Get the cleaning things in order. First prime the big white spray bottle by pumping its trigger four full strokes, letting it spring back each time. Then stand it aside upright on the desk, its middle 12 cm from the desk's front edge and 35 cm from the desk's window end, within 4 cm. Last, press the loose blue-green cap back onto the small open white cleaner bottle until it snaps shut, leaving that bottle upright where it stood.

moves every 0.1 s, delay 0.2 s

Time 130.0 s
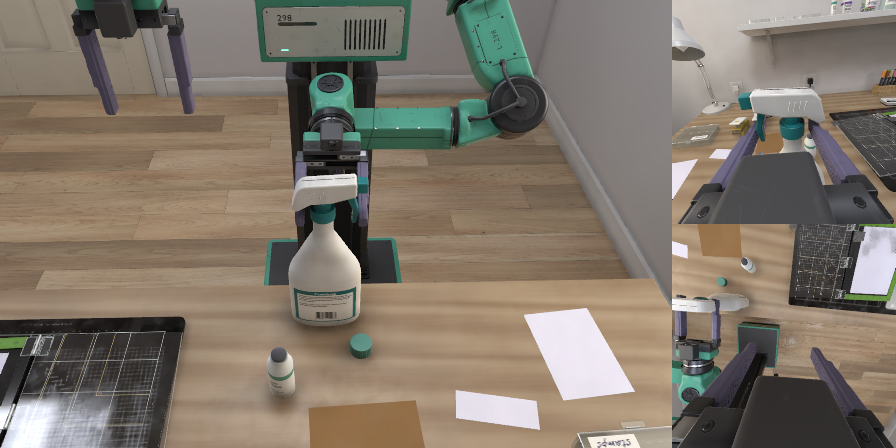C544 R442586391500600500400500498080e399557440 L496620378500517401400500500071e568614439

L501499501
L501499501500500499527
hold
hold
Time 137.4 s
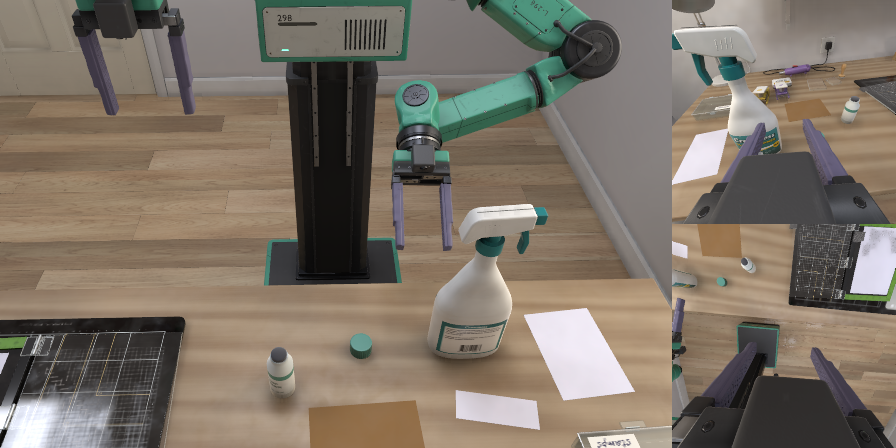C544 R442586391500600500400500498080e399557440 L526637381497540409400500504054e596601457

L471533476518504499500e472504472
L477529476515503499500e474500474
L485519483510502500500
L495507493
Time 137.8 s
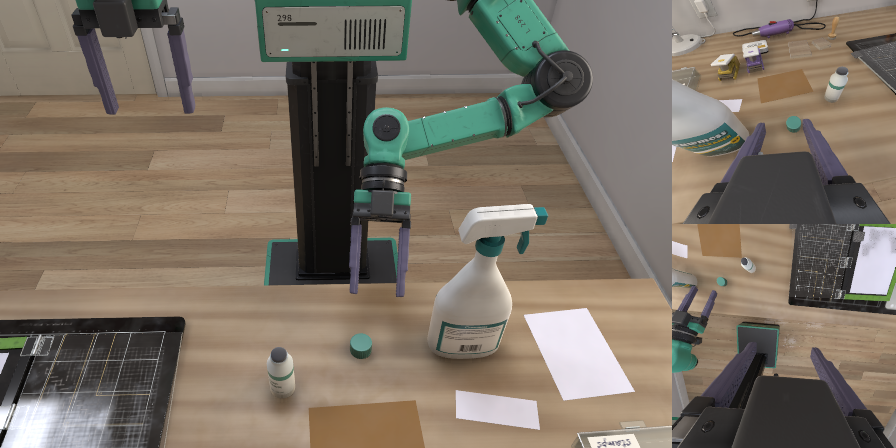C544 R442586391500600500400500498080e399557440 L510653373493564423400501509054e583607444

L501499500501501500500
L502498501
hold
hold
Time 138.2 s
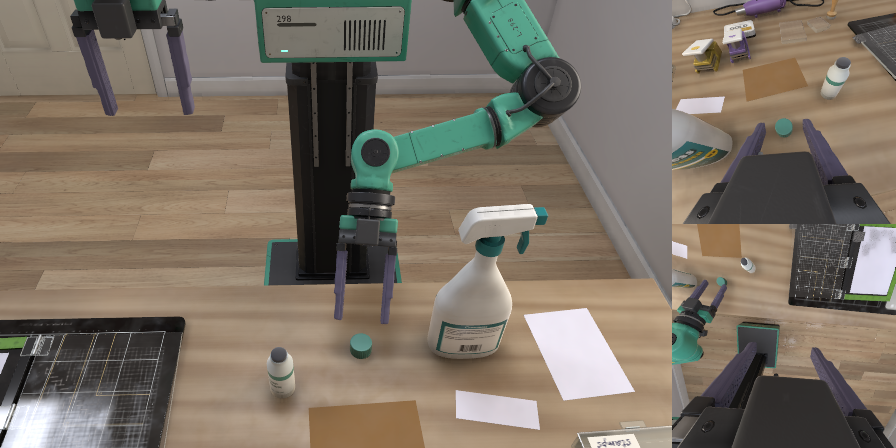C544 R442586391500600500400500498080e399557440 L506658368492571430401500512054e578607440

hold
L501503499500500500495
L501508497500500500492
L500515495
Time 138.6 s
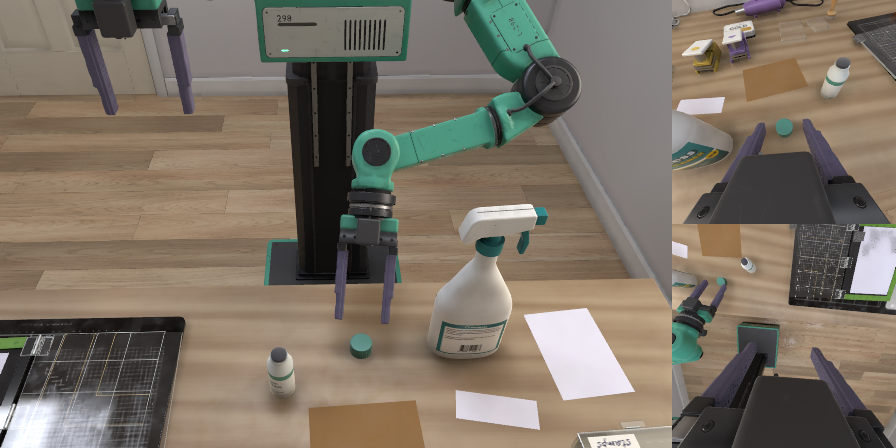C544 R442586391500600500400500498080e399557440 L506658368492571430401500512054e578607440

L499520493
L499519494
L500514496
L501509499
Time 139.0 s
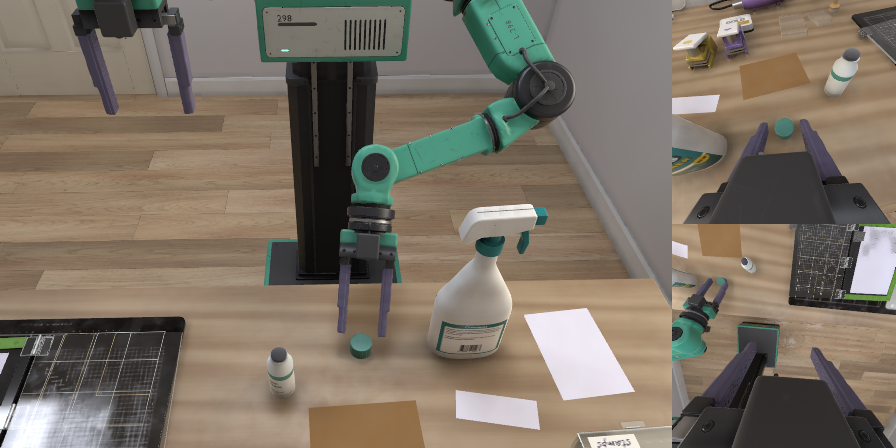C544 R442586391500600500400500498080e399557440 L506665365492571430401500512046e576609440

L500504501
hold
L501500501
L501500501500500501472
